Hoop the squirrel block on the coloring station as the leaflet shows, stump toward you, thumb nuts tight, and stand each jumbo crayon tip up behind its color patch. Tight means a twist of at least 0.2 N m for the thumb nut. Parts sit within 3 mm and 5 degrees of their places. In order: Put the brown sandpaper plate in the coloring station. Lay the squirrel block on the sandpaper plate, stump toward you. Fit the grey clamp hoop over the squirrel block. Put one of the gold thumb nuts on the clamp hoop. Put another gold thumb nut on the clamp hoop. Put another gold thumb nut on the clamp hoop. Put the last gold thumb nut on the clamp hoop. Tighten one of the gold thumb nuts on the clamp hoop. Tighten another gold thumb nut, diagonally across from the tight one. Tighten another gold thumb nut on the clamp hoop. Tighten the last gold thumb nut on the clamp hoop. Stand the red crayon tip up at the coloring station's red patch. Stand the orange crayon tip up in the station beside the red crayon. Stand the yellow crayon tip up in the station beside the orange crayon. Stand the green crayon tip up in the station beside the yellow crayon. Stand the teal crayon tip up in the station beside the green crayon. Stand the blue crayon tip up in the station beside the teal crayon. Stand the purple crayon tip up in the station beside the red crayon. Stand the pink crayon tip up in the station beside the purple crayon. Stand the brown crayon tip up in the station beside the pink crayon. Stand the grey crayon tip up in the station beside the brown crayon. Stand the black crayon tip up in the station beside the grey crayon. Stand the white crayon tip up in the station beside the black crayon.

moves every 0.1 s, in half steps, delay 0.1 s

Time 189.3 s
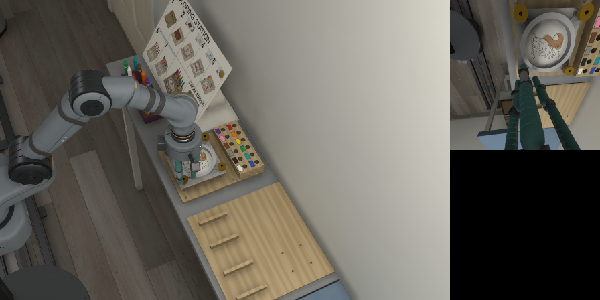C553 R487840475501600501540499592036e435740465

R500500502500500500500
hold
hold
hold
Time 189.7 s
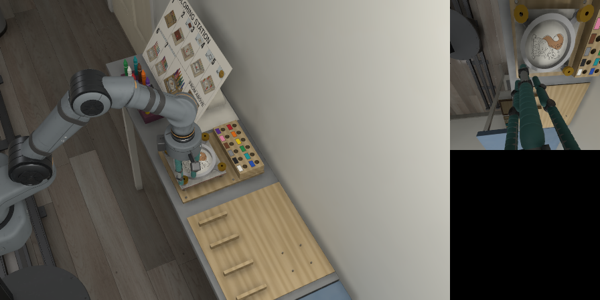C553 R487840476501600501540499592036e435740465

hold
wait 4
R498508496498500500500
R498516494
R500520496
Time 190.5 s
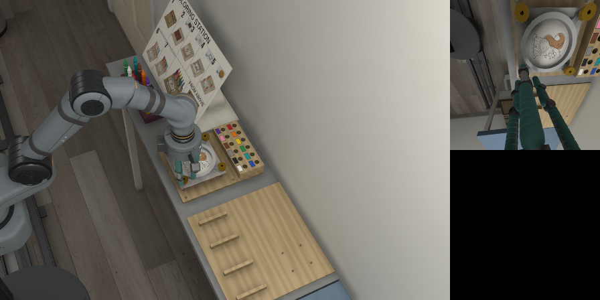C553 R487842475501600500540500592036e435740465

R500518498500500502464
R500510500
R500504500
hold
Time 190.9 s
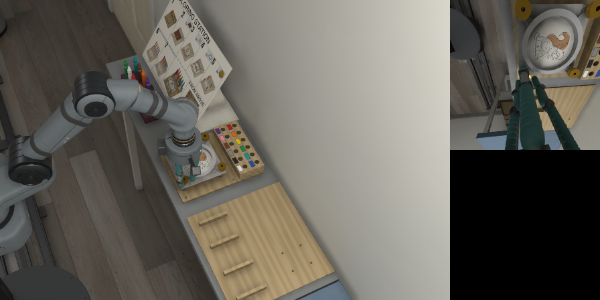C553 R487844475500600500540500592028e437741465

hold
hold
R502500500500508500500
R504500500500548498500
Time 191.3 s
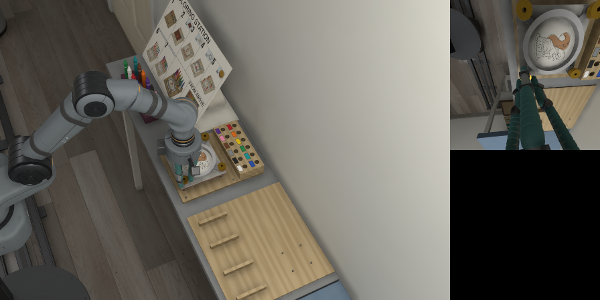C553 R486844475499600500541500591025e436741465

R504500500500592498500
R504500500500614498500
R504500500498618498500
R504500500498618498500
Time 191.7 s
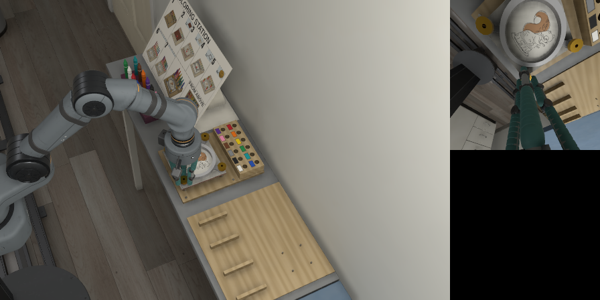C553 R486844475499600500589500546024e436742466

R504500500498618498500
R504500500500620498500e492512512
R504500500500620498500
R504500500498618498500
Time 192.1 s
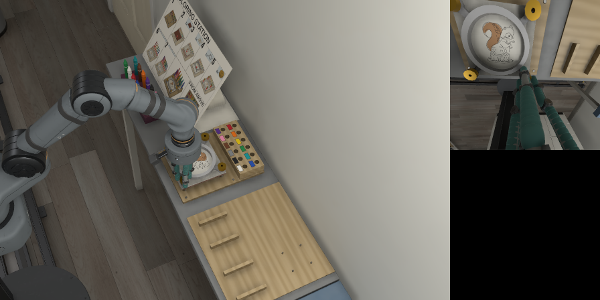C553 R486844475500600500586500450024e434744468

R504500500500618500500
R504500500500620498500
R504500500498618498500
R504500500500618500500
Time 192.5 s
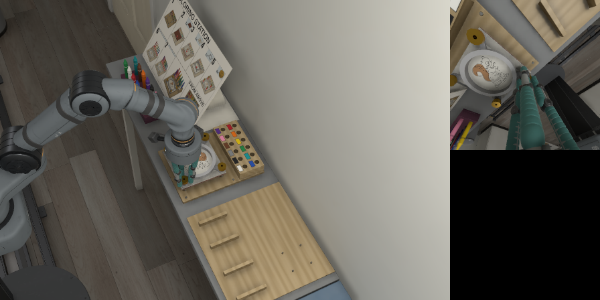C553 R486844475500600500527500404024e433745469

R504500500500618498500
R502500500498618498500
R502500500498618498500
R502500500498618498500e494514508
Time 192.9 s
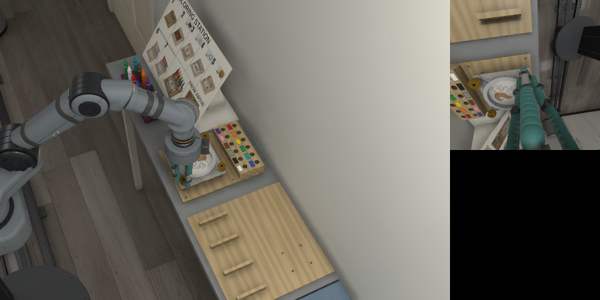C553 R486844475500600500433500425024e433747470

R502500500500612498500
R502500500500586498500
R504500500498556500500
R504500500498540500500
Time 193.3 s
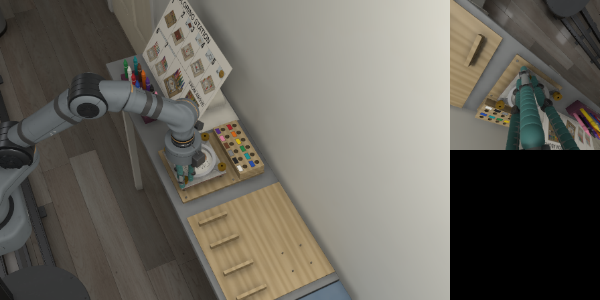C553 R486844474499600500402499481024e432749471

R504500502500538498500
R504500502500538498500
R504500502498544498500
R504500500498572498500
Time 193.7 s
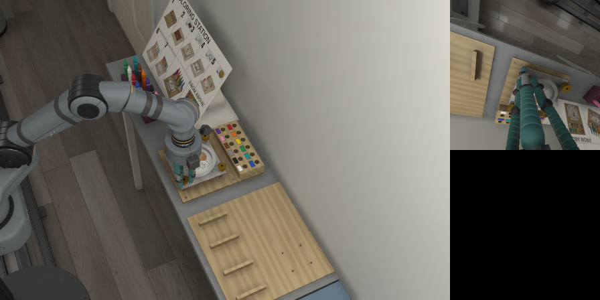C553 R486844474499600500401499512024e432750471

R504500500500600498500
R504500500500614498500e492518504
R504500502498618498500
R504500502498616498500
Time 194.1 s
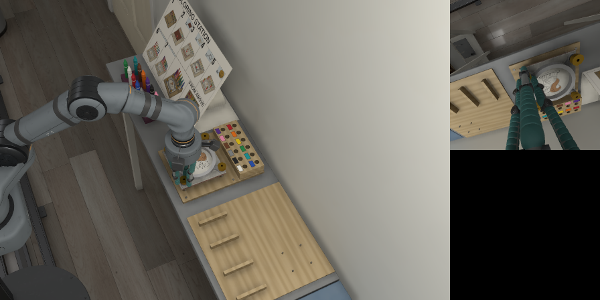C553 R486844474499600500432499573024e431752472

R504500502498608498500
R504500500500570498500
hold
hold
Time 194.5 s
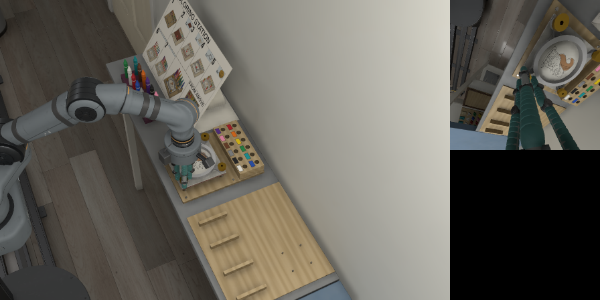C553 R486844475500600500488500599024e430754472

hold
R500500500500500500500
hold
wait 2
R502500500500450500510
